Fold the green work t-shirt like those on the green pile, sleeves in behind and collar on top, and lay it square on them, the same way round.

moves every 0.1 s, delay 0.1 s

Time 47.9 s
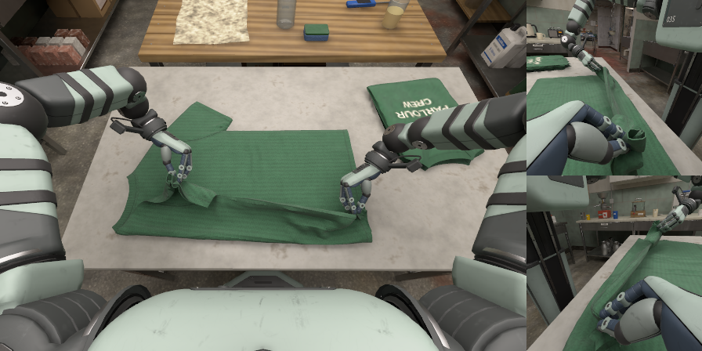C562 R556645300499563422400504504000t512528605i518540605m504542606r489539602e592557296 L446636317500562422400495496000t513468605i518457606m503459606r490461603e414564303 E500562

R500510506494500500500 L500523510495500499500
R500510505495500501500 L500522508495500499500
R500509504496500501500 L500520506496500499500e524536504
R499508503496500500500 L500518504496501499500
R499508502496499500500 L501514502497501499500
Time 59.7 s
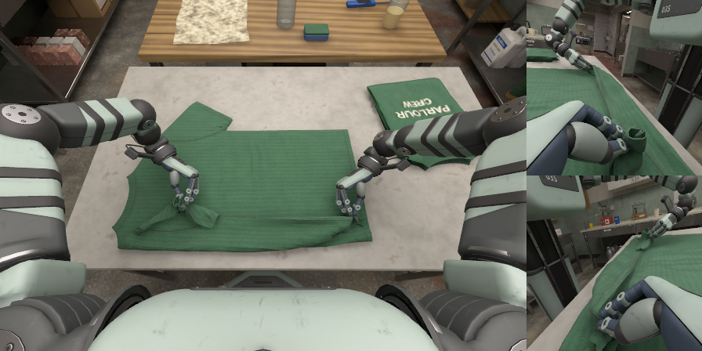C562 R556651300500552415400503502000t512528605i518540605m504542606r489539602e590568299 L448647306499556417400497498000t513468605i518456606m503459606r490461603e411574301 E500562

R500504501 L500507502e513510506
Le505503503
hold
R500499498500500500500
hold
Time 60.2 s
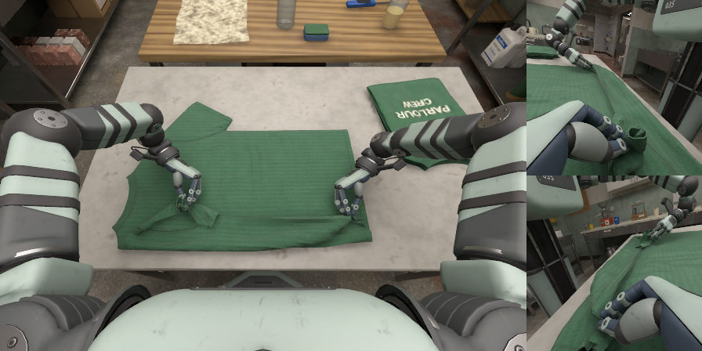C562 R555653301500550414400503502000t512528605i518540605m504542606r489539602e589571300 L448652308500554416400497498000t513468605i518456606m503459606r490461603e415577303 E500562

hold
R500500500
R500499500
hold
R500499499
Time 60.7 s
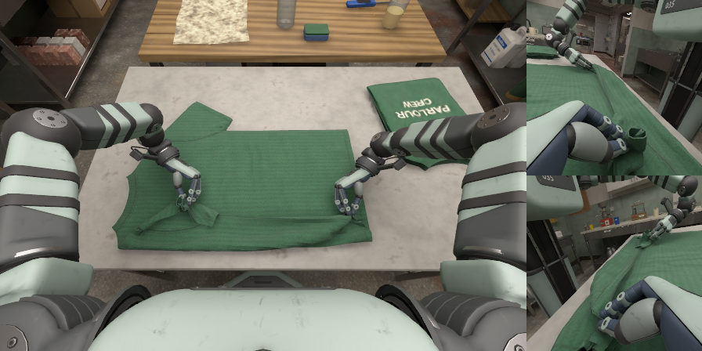C562 R556653302500550413400503502000t512528605i518540605m504542606r489539602e589572300 L448652308500554416400497498000t513468605i518456606m503459606r490461603e415577303 E500562

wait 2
R501500500 L500500502
R502500501 L500501505
R502501502 L500502507
R502501503 L499502508
R502500503 L499502507
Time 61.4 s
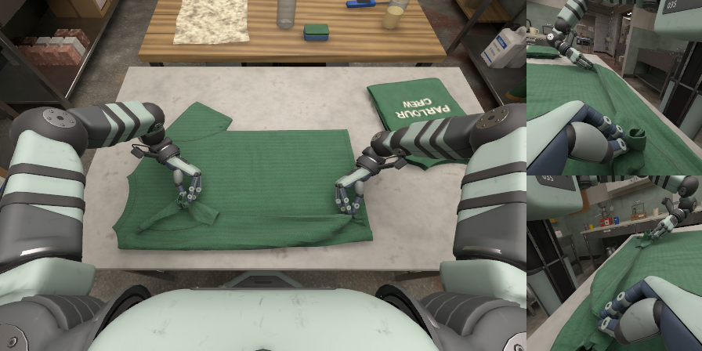C562 R556654302500550413400503502000t512528605i518540605m504542606r489539602e589572300 L448652310500555416400497498000t513468605i518456606m503459606r490461603e417578304 E500562

R501500501 L500501505
R500500500 L500500502
hold
hold
hold
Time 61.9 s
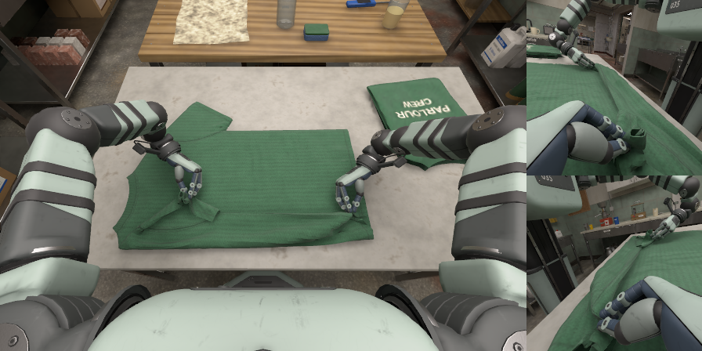C562 R557654304500550413400503502000t512528605i518540605m504542606r489539602e589573300 L448653313500554416400497499000t513468605i518456606m503459606r490461603e421579306 E500562

hold
Rt506536480i497481489m501490494r500502500 Lt505464479i497522488m501509494r500498500
Rt503518492i499498498m500503498r500508501 L500500499t502484492i499506496m500496498r499490501
Rt501494499i500518501m501518501r499520501 Lt500510500i500486500m500481500r498477500
Rt501484500i500524500m501519500r500525501 Lt499520500i499480499m500478500r499476500
Rt501479501i499523499m502516500r500518499 Lt500523500i499479499m500481500r501483499
Rt500486501i500513499m501511499r501510499 Lt500515500i500487499m500490500r501492499
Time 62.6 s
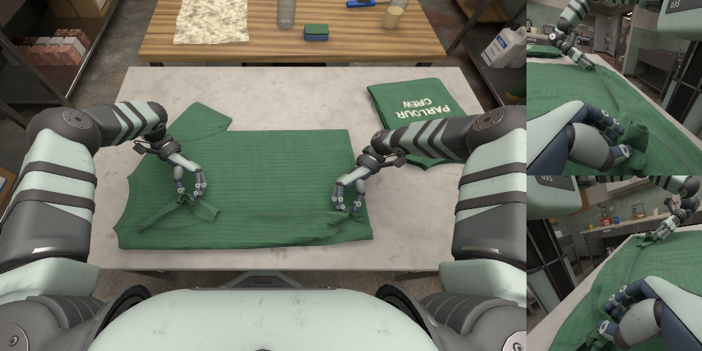C562 R557654304500550413400503502016t513526603i518553606m503555606r488556604e589573300 L448653313500554416400497499017t513474604i518446606m503443605r488442603e421579306 E500562

Rt500495500i500504500m500506500r501503499 Lt500505500i500496500m500497500
hold
Rt500501500 Lt500499500
Lt500499500
R501499499
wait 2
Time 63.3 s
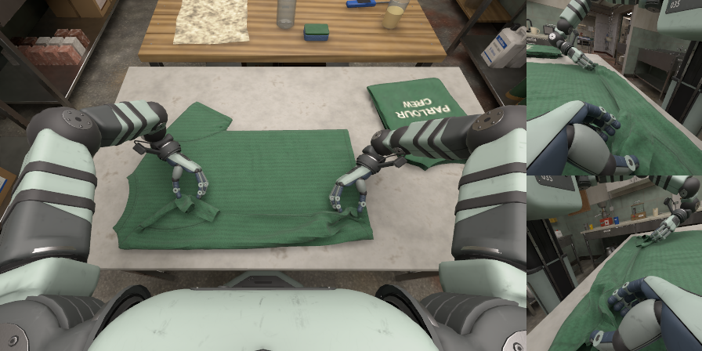C562 R557654304500550413400503502040t513513604i518565605m503566605r490566602e589573300 L448653313500554416400497499040t513487604i517434605m503434605r489435602e421579306 E500562

L500499499
R500500500
L500499500
R500499500
R501499500501500500500 L500499500501500500500
R501499501502500500500 L500499501503499501500
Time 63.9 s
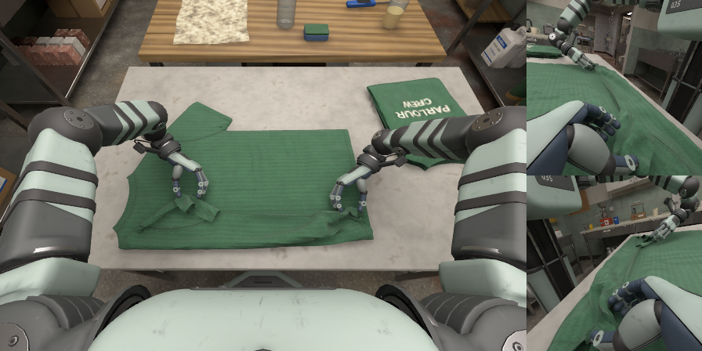C562 R557654304500550413400503502040t513513604i518565605m503566605r490566602e588574300 L448653314499555416400497499040t513487605i517434605m503434605r489435602e421579306 E500562

R501498502503500500500 L499498502504499501500
R500498504 L499498503504499501500
R500499505502500500500 L500498504504500501500
R501499506503500500500 L500498505504500501500
R501498507503500500500 L500498506504499500500
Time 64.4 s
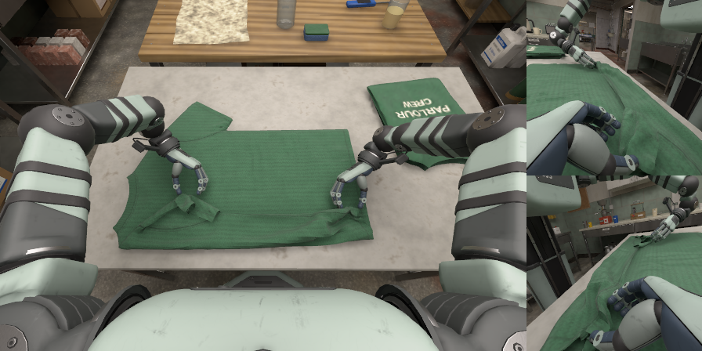C562 R558654307500554416400503502040t513513604i518565605m503566605r490566602e588573300 L448653316499560420400495497040t513487605i517434605m503434605r489435602e419577305 E500562

R501498507503500500500 L500497506504499500500
R500498507 L500497506504500501500
R501497507505500500500 L500497506505499501500
R501495507509500500500 L500496506508498502500
R501492508512501499500 L500493506511497502500
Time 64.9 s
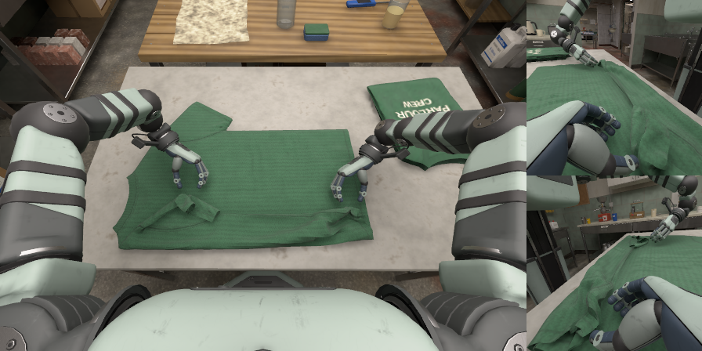C562 R558653311500560420400503503040t513513604i518565605m503566605r490566602e588572300 L448652320500567426400494495040t513487605i517434605m503434605r489435602e418576305 E500562

R501490509514501499500 L499490506512497502500
R500488510515501499500 L499488506512497502500
R500486511514501499500 L500487507512497502500
R501484513514501499500 L500485508512497502500
R501483514514501499500 L500484509512497503500
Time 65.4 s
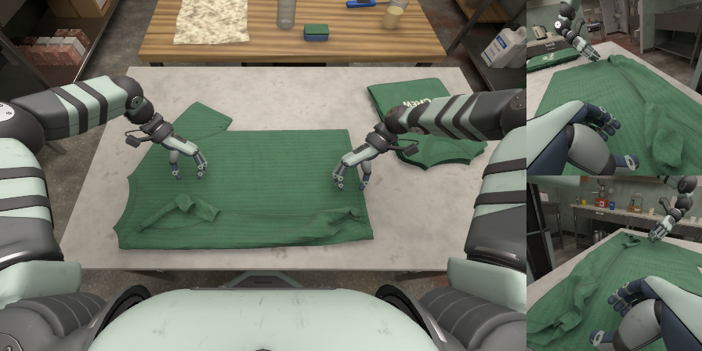C562 R559648318500578438400504505040t513513604i518565605m503566605r490566602e590560298 L448647326501582442401492488040t513487605i517434605m503434605r489435602e407570299 E500562

R501482514514501499500 L500483509512497503500
R501481514514501499500 L500482509511497502500e488494491
R501484511511501499500 L500485507509498501500
R500492505505501500500
hold
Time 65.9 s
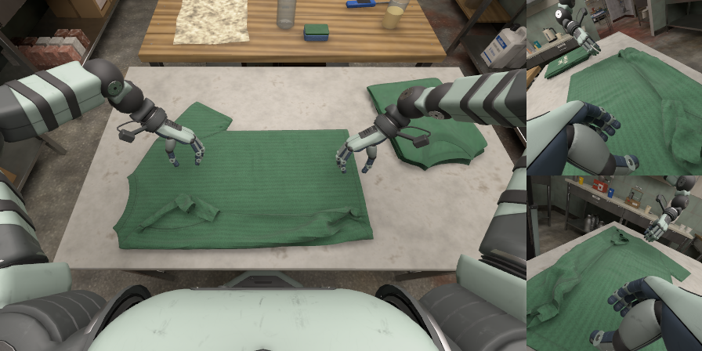C562 R560640326500590457400504508040t513513604i518565605m503566605r490566602e591548294 L448639331500591459402492482040t513487605i517434605m503434605r489435602e399565293 E500562

hold
hold
R499500491502500500500t500496500i500504500m500503500r500504500 L500500490502500500500t500503500i500497500m500497500r500496500
R499500483504500500500t500493500i500507500m500506500r500507500e506493493 L500501482504501500500t500507500i500493500m500493500r500492500
R498500479504499500500t500494500i500506500e507491491 L500501478504502499500
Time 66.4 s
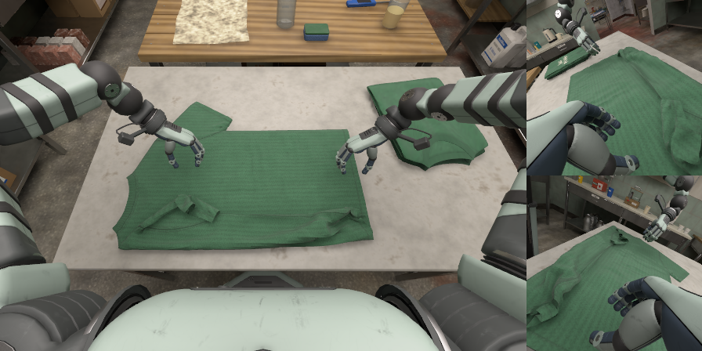C562 R559640324500591459400504509043t513512604i518567605m503567605r490568602e591547292 L448640328500592460402492482043t513488605i517433605m503433605r489433602e397565291 E500562

R498501479504499500500 L500502477504502499500
R499503479505500500500 L500504477505502500500
R499504478506500500500 L501504476506503500500
R498503476506500500500 L501504474506503499500
R498503475506500500500 L500505473506503499500
